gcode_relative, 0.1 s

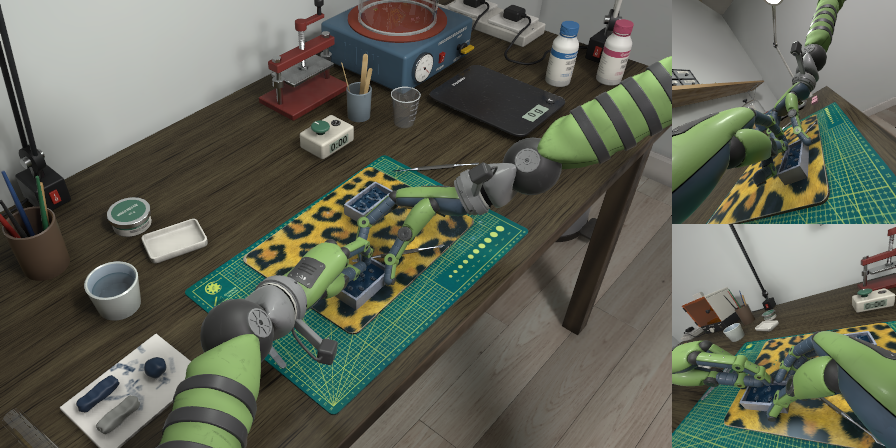R 656 -86 781, 1 77 -64, 100 -1 0, 35, tips 16 18 147, 24 66 143, 6 71 144. L 665 -19 775, 13 -53 -84, -20 81 -55, 0, tips 23 -81 135, 23 -92 144, 5 -23 83. Camera 234 444 1475, 51 -53 -67, -73 -68 -1

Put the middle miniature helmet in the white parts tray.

T1 G91 G1 X0.0 Y0.0 Z0.0 A0.0 B0.0 C0.0 S20.5
T2 G91 G1 X0.1 Y0.6 Z-4.9
